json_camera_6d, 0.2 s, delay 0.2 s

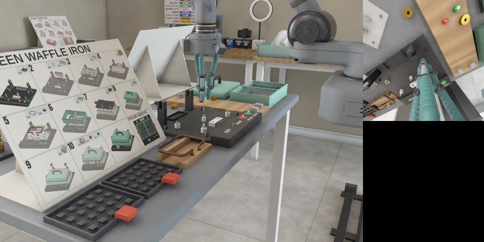R 73 -81 1177, 0 95 30, 32 -29 90, 14. Base. Camera 355, 0 -95 -31
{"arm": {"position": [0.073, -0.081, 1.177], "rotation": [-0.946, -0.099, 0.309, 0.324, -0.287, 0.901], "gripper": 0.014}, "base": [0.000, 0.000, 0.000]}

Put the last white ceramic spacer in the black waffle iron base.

{"arm": {"position": [0.074, -0.061, 1.184], "rotation": [-0.946, -0.098, 0.309, 0.324, -0.287, 0.901], "gripper": 0.008}, "base": [0.000, 0.000, 0.000]}
